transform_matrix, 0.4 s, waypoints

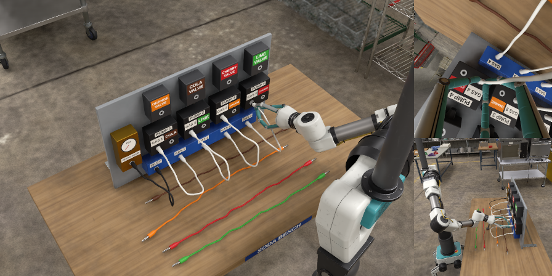R 603 -414 169, 89 -19 -43, 21 98 0, 12, tips 0 -14 198, 7 10 196, -5 11 197. Base. Camera -214 737 1492, 47 -50 -73, -73 -68 -1
matrix: -0.417 0.206 0.885 0.603 0.087 0.978 -0.187 -0.414 -0.905 -0.001 -0.426 0.169; gripper: 0.012; thumb: 0.000 -0.014 0.198; index: 0.007 0.010 0.196; middle: -0.005 0.011 0.197
base: 0.000 0.000 0.000

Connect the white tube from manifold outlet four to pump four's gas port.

matrix: -0.235 0.224 0.946 0.598 0.056 0.975 -0.217 -0.412 -0.970 0.002 -0.241 0.169; gripper: 0.022; thumb: 0.000 -0.017 0.199; index: 0.014 0.009 0.199; middle: -0.014 0.010 0.199
